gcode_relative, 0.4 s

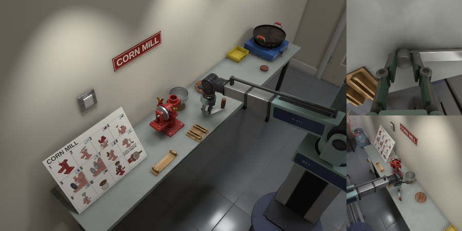R 49 -653 30, 1 0 -100, -93 38 -1, 26. Base. Camera 1062 -35 1275, -51 -44 -74, -65 76 0

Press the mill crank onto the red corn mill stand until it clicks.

G91 G1 X23.3 Y-24.3 Z53.3 A-3.2 B-22.1 C5.8 S0.0
